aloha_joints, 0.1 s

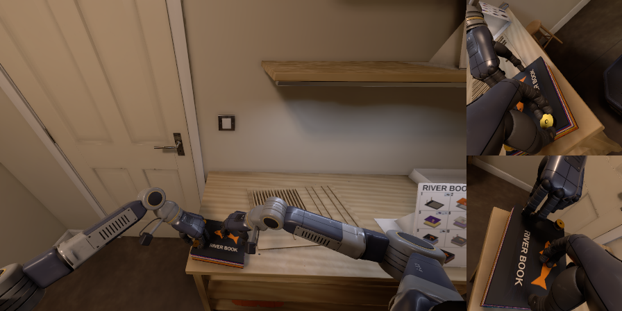R joints 47 62 -98 103 59 -52 2, 442 -50 66, 0 0 -100, 55 83 0, 50, tips 15 14 124, 23 80 125, 6 80 125, -10 40 66, -22 39 59. L joints 44 64 -88 85 97 -73 -67, 438 92 69, 0 0 -100, 22 98 0, 17, tips 16 -32 124, 24 -63 124, 6 -64 124, -10 -41 57, -22 -41 51. Torso joints 606. Base. Camera 119 -9 665, 82 -9 -57, -11 -99 0
[0.759, 1.109, -1.540, 1.476, 1.694, -1.267, -1.177, 0.18, 0.016, -0.032, 0.124, 0.024, -0.063, 0.124, 0.006, -0.064, 0.124, -0.010, -0.041, 0.057, -0.022, -0.041, 0.051, 0.823, 1.078, -1.712, 1.798, 1.036, -0.907, 0.036, 0.53, 0.015, 0.014, 0.124, 0.023, 0.080, 0.125, 0.006, 0.080, 0.125, -0.010, 0.040, 0.066, -0.022, 0.039, 0.059, 0.606, 0.000, 0.000, 0.000]

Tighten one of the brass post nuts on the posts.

[0.697, 1.124, -1.519, 1.404, 1.743, -1.346, -1.301, 0.02, 0.015, -0.044, 0.120, 0.022, -0.058, 0.123, 0.006, -0.059, 0.122, -0.010, -0.042, 0.056, -0.021, -0.041, 0.051, 0.825, 1.066, -1.725, 1.788, 1.024, -0.900, 0.037, 0.53, 0.019, 0.015, 0.124, 0.023, 0.081, 0.125, 0.006, 0.083, 0.126, -0.010, 0.040, 0.066, -0.021, 0.039, 0.059, 0.605, 0.000, 0.000, 0.000]
